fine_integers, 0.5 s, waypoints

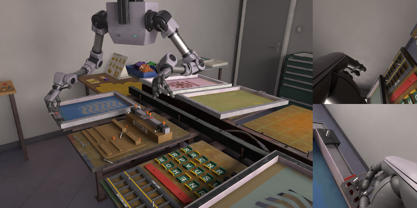R 377 -405 38, -2 -1 -100, 100 -5 -2, 4, tips 15 33 108, 22 60 110, 5 43 70, -11 40 62, -27 38 56. L 427 413 282, 42 53 -74, -90 36 -26, 96, tips 15 12 123, 26 -105 124, 5 -106 125, -16 -106 122, -40 -102 103. Base. Camera 1434 855 668, -84 -40 -36, -43 90 0
37681,-40493,3760,-22775,-21612,321,378,1505,3276,10833,2206,6018,11003,500,4290,7044,-1136,3989,6239,-2712,3769,5624,42665,41324,28180,-14445,19336,2348,9600,1503,1199,12308,2592,-10544,12443,500,-10620,12530,-1612,-10634,12168,-3972,-10203,10318,0,0,0

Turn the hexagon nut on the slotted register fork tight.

37937,-40360,4037,-16954,-26465,27,411,1498,3214,10833,2188,6034,11000,500,4358,7429,-1141,3998,6547,-2718,3781,5853,42686,41333,28198,-14442,19322,2357,9600,1500,1195,12309,2592,-10540,12444,500,-10617,12531,-1612,-10633,12168,-3972,-10201,10319,3,12,0
